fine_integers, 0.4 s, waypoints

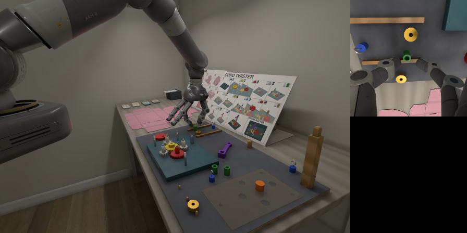R 680 -171 69, -6 5 -100, -78 62 8, 27, tips 0 -26 176, 30 122 160, 0 24 178, -30 124 157. Base. Camera -63 -547 374, 79 52 -32, 53 -85 -8
68035,-17073,6852,13441,-27984,-1059,2742,0,-2641,17596,3034,12181,15959,0,2431,17836,-3034,12419,15687,0,0,0

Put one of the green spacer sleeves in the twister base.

68012,-17208,6898,13431,-28037,-993,2766,0,-2618,17583,3034,12603,15542,0,2444,17831,-3034,12438,15670,2,0,-5
